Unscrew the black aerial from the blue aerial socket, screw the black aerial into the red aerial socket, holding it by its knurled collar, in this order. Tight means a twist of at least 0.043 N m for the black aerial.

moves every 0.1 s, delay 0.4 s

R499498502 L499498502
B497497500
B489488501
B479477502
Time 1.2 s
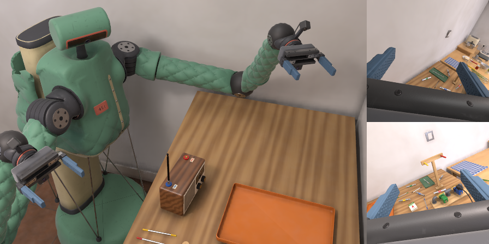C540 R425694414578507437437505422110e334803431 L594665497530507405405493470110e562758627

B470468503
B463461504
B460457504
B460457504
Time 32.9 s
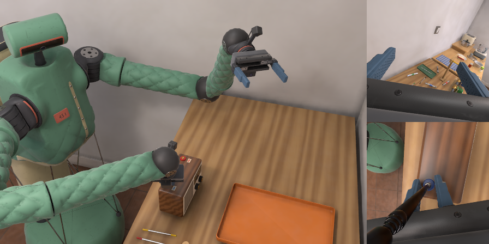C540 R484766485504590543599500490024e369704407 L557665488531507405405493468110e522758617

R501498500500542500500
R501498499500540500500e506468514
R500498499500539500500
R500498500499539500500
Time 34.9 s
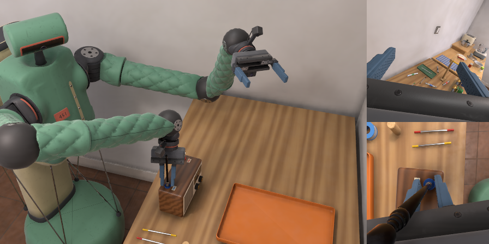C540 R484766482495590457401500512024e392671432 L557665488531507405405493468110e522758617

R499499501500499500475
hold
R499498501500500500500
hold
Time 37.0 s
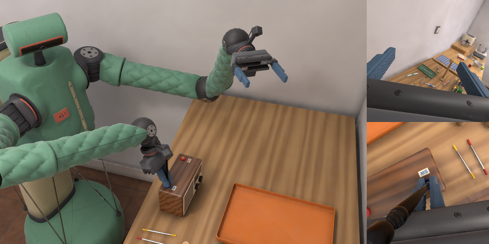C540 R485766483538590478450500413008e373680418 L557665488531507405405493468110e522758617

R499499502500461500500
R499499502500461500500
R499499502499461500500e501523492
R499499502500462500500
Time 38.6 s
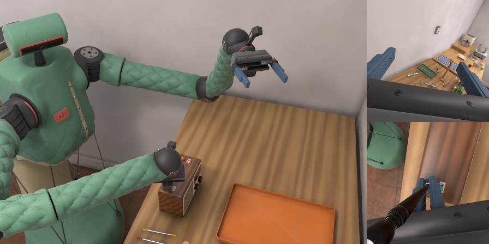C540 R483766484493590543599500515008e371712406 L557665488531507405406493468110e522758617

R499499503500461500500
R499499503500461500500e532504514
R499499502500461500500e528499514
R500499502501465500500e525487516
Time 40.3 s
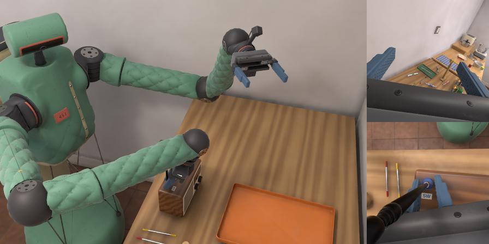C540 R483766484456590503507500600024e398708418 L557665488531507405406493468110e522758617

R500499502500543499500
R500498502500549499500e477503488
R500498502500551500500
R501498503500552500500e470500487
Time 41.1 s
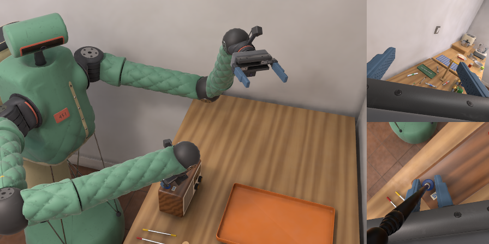C540 R483766484473590535580501560024e385708412 L557665488531507405405493468110e522758617

R502498500500550500500
R501498500500549500500e481480502
R501499500500545500500
R501498500500542500500e494475507
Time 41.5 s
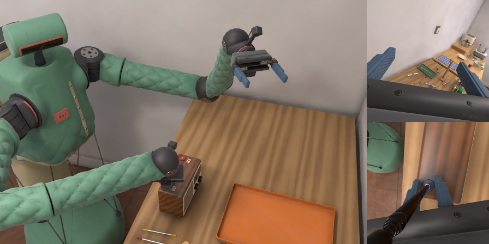C540 R484766484504590543600500491024e369705407 L557665488531507405405493468110e522758617

R501498500500540500500
R500498500500540500500e505469514
R500499500500540500500
R500498500499540500500
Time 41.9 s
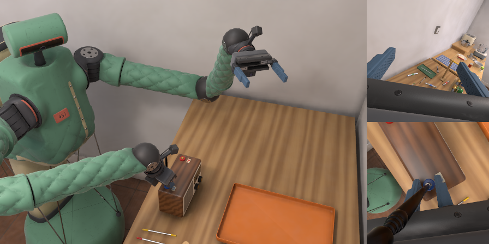C540 R485766484530590532572500431024e359697407 L557665488531507405405493468110e522758617

R499498499499540500500e520485511
R499498499500543500500e527511501
R499499499500544500500e533526496
R499500498500547500500
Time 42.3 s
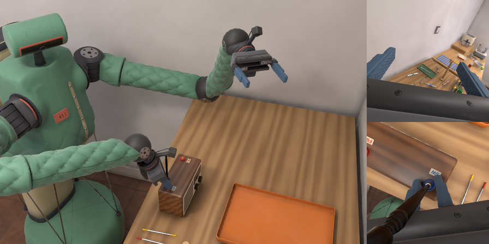C540 R485766483543590511523500403024e358684412 L557665488531507405405493468110e522758617

R499499499500550500500
R499497500499551500500e545482525
R498497501499551501500
R497497500499551501500e542486527
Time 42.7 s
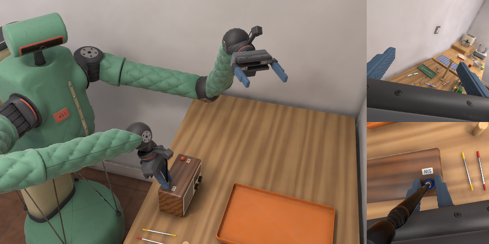C540 R485766482541590484463500407024e366684414 L557665488531507405406493468110e522758617

R496499500500552500500
R496498500500546500500
R497499501500534500500e524499514
R498498501500520500500
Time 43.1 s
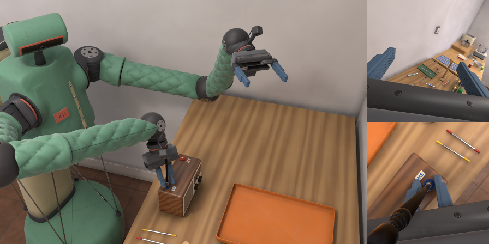C540 R484766482519590461411500455024e381678422 L557665488531507405406493468110e522758617

hold
R499498500500502500500
hold
hold
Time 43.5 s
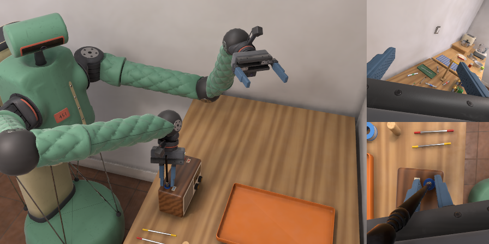C540 R484766481495590457401500511024e392674430 L557665488531507405405493468110e522758617

R499499501500500500475
hold
hold
hold
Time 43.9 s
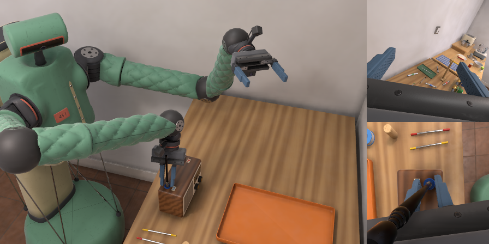C540 R483766481493590457401500515024e393674431 L557665488531507405406493468110e522758617

R500498501500495500500
R500498501499487500500
R500499501499477500500
R500499501500468500500e489508489
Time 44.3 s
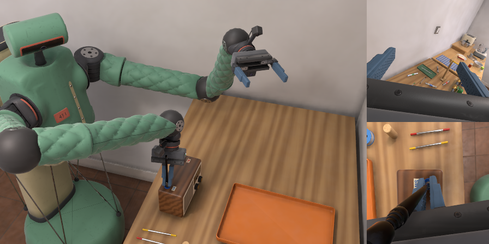C540 R483766482493590457401500516008e393674431 L557665488531507405406493468110e522758617

R500499501500462500500
R500499502500461500500
R500499502500462501500e479515482
R500499502500461500500
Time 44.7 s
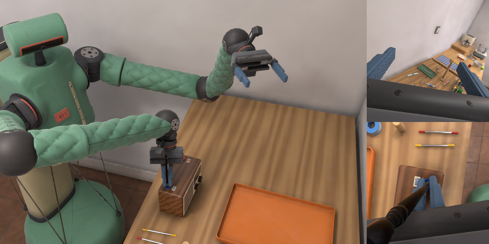C540 R484766482503590456400500493008e391674429 L557665488531507405405493468110e522758617

R501499503500460500500e475519480
R500499503500462500500
R500499503500462500500e477521482
R500499503500461500500
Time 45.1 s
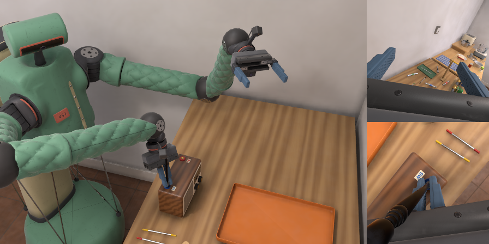C540 R484766482526590464419500441008e381678422 L557665488531507405405493468110e522758617

R500499503499460500500
R500499503499461500500e483523486
R500499502500462500500
R500499502500462500500
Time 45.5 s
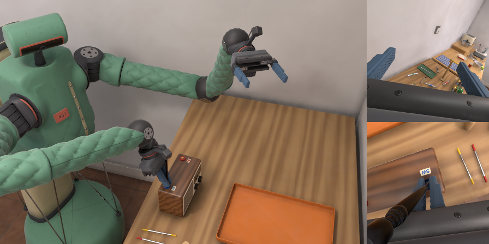C540 R485766482541590484463500407008e369685414 L557665488531507405405493468110e522758617

R499499502500461500500e495523491
R499499502500461500500
R499499502499461500500
R499499502499461499500
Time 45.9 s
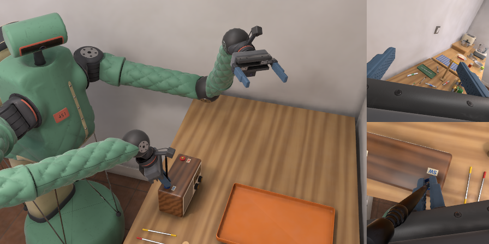C540 R485766483543590508518500402008e360694408 L557665488531507405405493468110e522758617

R500499502500461499500e517521498
R499499502500462500500
R499499501499461500500
R499499501499461500500e528515503
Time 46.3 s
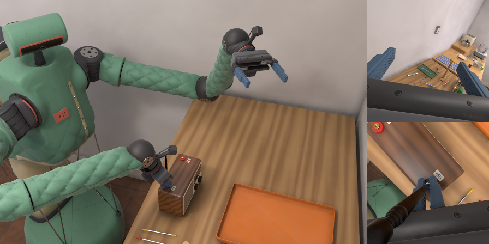C540 R484766484532590530568500427008e357703405 L557665488531507405406493468110e522758617

R499499502500462500500
R499499502500461500500
R499499502500461499500e536510509
R499499502500461499500
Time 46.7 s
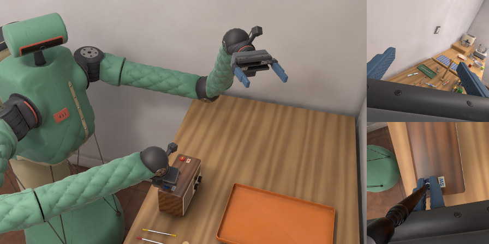C540 R484766484512590543596500473008e363710404 L557665488531507405406493468110e522758617

R499499502500461500500e537506512
R499499502500461500500
R500499503500462499500e536506514
R499499503500461499500
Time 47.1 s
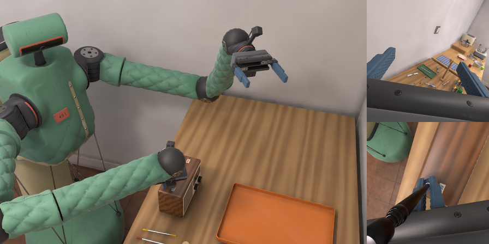C540 R483766484487590542596500529008e374713406 L557665488531507405405493468110e522758617

R499499503500461500500e532505514
R499499502500461500500e530499515
R500499503501465500500e523486515
R500499502500472500500e519481515
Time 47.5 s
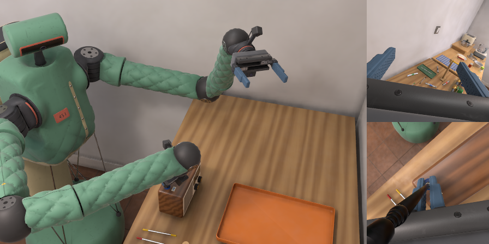C540 R482766483467590529566500575008e386714410 L557665488531507405405493468110e522758617

R500499502500481500500e514484512
hold
hold
hold
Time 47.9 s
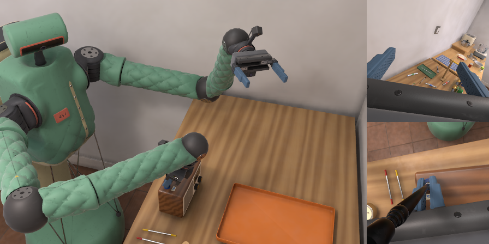C540 R482766483457590509520500598008e395711416 L557665488531507405405493468110e522758617

R501499503500500500516
hold
hold
hold
hold
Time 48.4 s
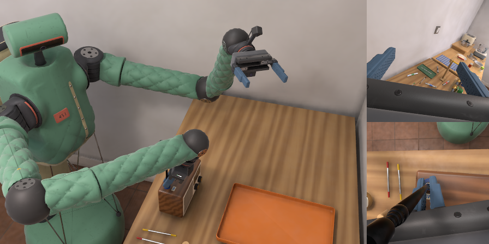C540 R482766483456590503507500600008e397706418 L557665488531507405405493468110e522758617

hold
R500499503
hold
R498498501500506499500
R499498501500517499500
R499499502500530500500e491504494
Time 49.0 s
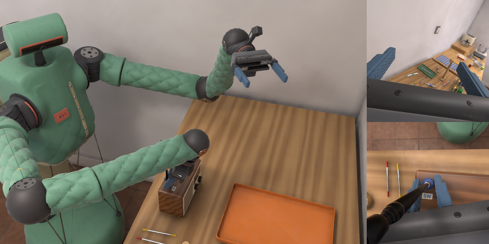C540 R483766483456590503507500600024e397706418 L557665488531507405406493468110e522758617

R500499502500542500500
R500498502500549500500e476504487
R500498502500551500500e471502486
R501498502500552500500
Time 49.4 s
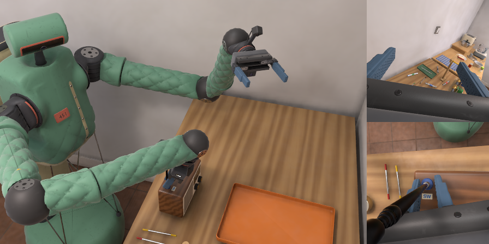C540 R482766483457590508518500598024e396707417 L557665488531507405405493468110e522758617

R502498502500552499500e466499487
R502499502501552499500
R502498501500551500500e468492492
R502498500500552500500
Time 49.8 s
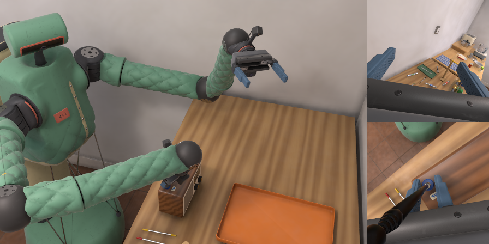C540 R483766484470590532574500568024e385706412 L557665488531507405405493468110e522758617

R502497501500550499500e475483499
R501498501500547499500
R501498500500545500500
R501498499500543500500e493473508
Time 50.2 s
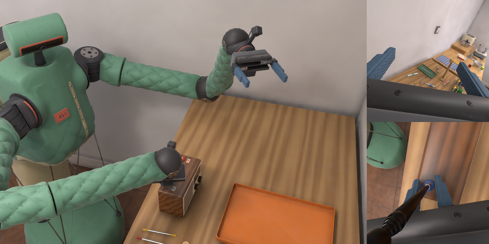C540 R484766484500590544600500499024e369704407 L557665488531507405405493468110e522758617

R501498500500540500500
R500498500500540500500
R500499499500540500500e511466518
R500498499500540500500
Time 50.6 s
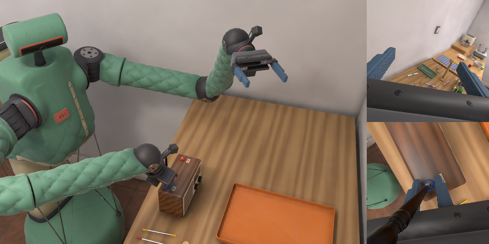C540 R484766484528590534577500436024e358695407 L557665488531507405405493468110e522758617

R499498500499540500500e521482514
R499499499499541501500e527510501
R499499499500543501500e533525496
R499499498500546500500
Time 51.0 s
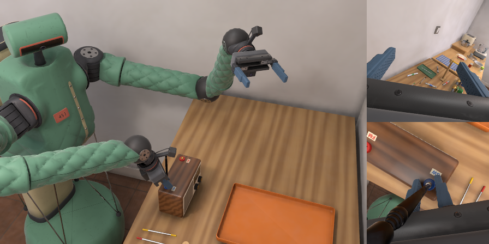C540 R485766483542590513530500405024e357681413 L557665488531507405405493468110e522758617

R498499499500549500500
R498497500499551500500
R498497501499551500500e544483528
R497498500499552500500
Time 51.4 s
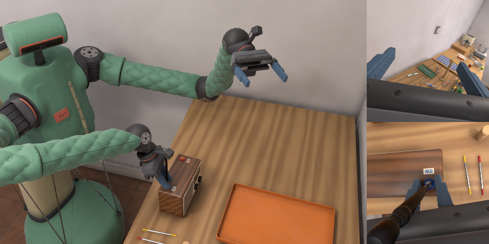C540 R485766482542590488472500404024e365680415 L557665488531507405406493468110e522758617

R497499500500552500500e540489527
R497499500500547501500
R497498501500534501500
R497499501500521500500
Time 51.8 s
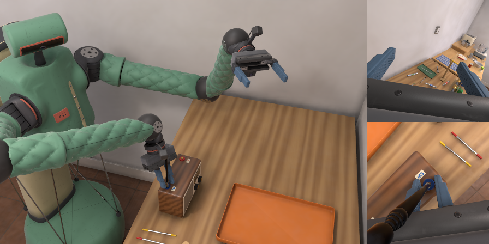C540 R484766481524590463416500446024e380674424 L557665488531507405406493468110e522758617

hold
hold
R499498500
hold
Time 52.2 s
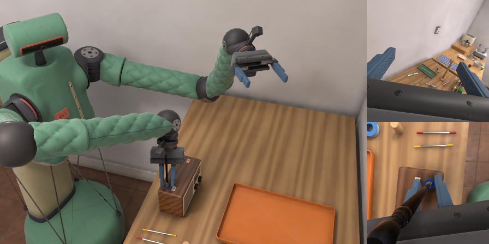C540 R483766481496590456400499507024e392670433 L557665488531507405405493468110e522758617

R500498500500500500476
hold
hold
hold
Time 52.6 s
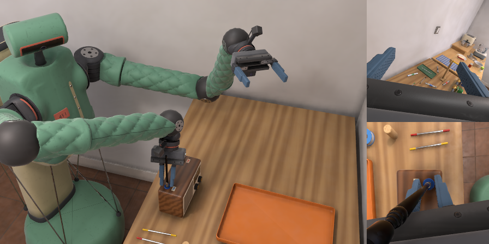C540 R483766481493590457401500515024e393670433 L557665488531507405406493468110e522758617

R499498501500497500500
R500498501500489500500
R500498501500478500500e496505494
R500499501500469500500
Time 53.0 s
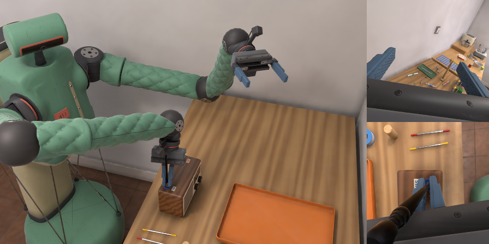C540 R483766481493590457401500515008e393670433 L557665488531507405406493468110e522758617

R501498501500463500500
R501498502500461500500e481513482
R501499502500461500500
R501499503500461500500e477517480
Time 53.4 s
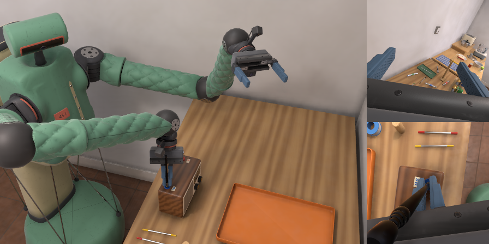C540 R484766481503590456400500494008e390670432 L557665488531507405405493468110e522758617

R500499503500461500500
R500499503500462500500e476520480
R500499503500461500500
R500499503500461500500
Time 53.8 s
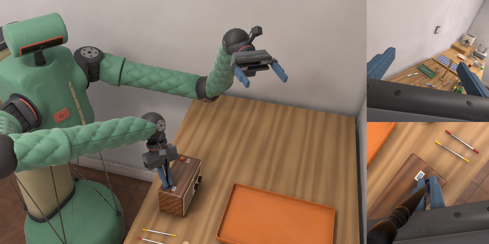C540 R484766481525590464419500442008e381674425 L557665488531507405405493468110e522758617

R500499503500461500500e480524483
R500499503500461500500
R500499503499461500500
R500499503499462500500e491524488
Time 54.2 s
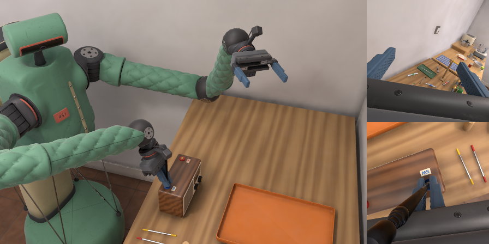C540 R485765482541590483462500408008e369681416 L557665488531507405405493468110e522758617

R499499503500461500500
R499499503500461500500
R499499502500461499500e506525493
R499499502500462499500
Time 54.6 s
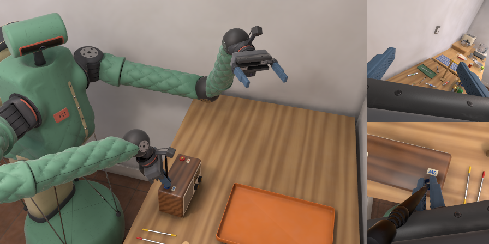C540 R485765483543590507517500401008e360690409 L557665488531507405406493468110e522758617

R499499502500461500500
R499499502500462500500
R499499502500461500500e525518501
R499499502500462499500
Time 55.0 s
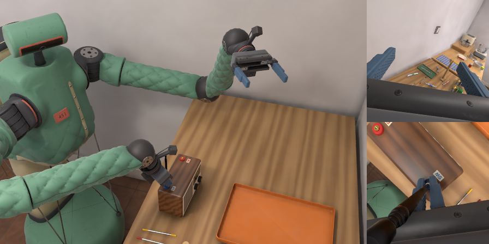C540 R484765484533590530567500426008e357700405 L557665488531507405406493468110e522758617

R499499502500461499500
R499499502499461500500e535511507
R499499502500461500500
R499499502500461500500e537509510
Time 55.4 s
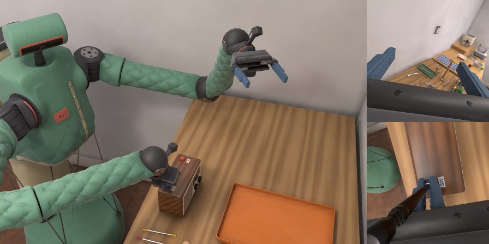C540 R484765484512590543596500472008e362707404 L557665488531507405406493468110e522758617

R499499502500461500500
R499499502500461499500e536504513
R499499502500461499500
R499499502500461500500
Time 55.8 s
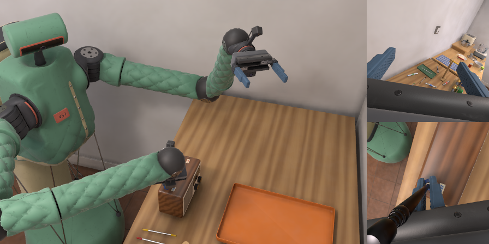C540 R483765484488590543596500527008e373711406 L557665488531507405405493468110e522758617

R499499502500462500500e533506514
R500499502501461500500e531501515
R500499503501464500500e526488516
R500499503500471500500e520486514
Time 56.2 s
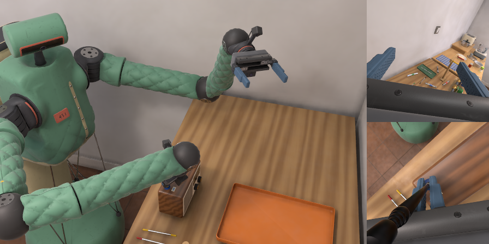C540 R482765483467590529567500574008e385712411 L557665488531507405406493468110e522758617

R500499503500481500500
R500499503500491500500
hold
hold
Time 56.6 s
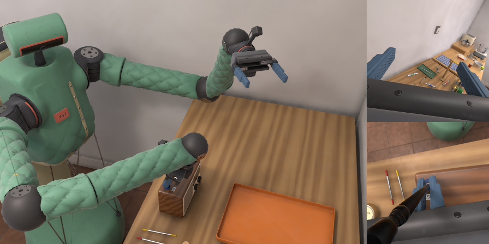C540 R482765482457590509521500598008e394710416 L557665487531507405405493468110e522758617

hold
R501499504501500500516
hold
hold
hold
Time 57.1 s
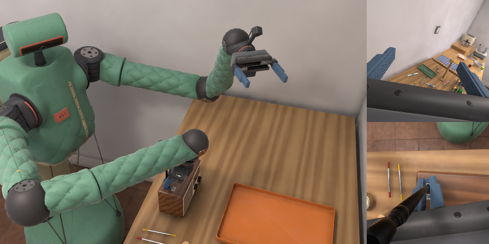C540 R482765482456590503508500600008e397707418 L557665488531507405405493468110e522758617

R499498501500505499500
R498498501499516500500e499502499
R499499501500529500500
R500499502500541500500e484503491
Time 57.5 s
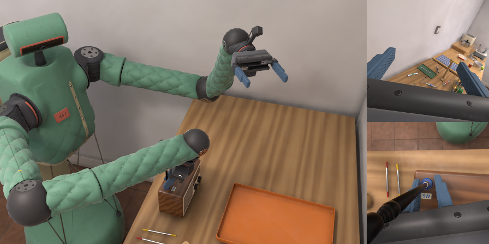C540 R483766483456590504508499600024e397708418 L557665488531507405406493468110e522758617

R500499502500548500500
R500497502500550500500e473502487
R501498502500551500500
R502498502500552499500e466499487
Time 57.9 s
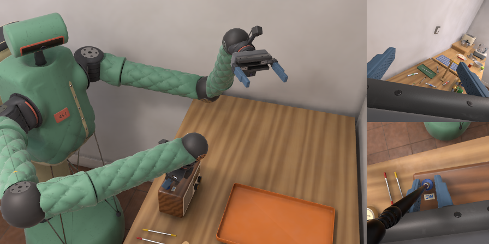C540 R482766483459590516536500593024e394708416 L557665488531507405405493468110e522758617

R502499502500552499500
R502498501500551500500e468495491
R502498501500550500500e472489495
R501498501500550500500
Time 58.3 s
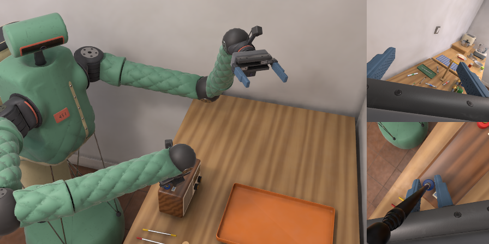C540 R483766484479590539589500546024e381707410 L557665488531507405405493468110e522758617

R501498500500549499500e479481501
R501498500500546499500
R501498500500542500500
R501499500500541500500e500472511
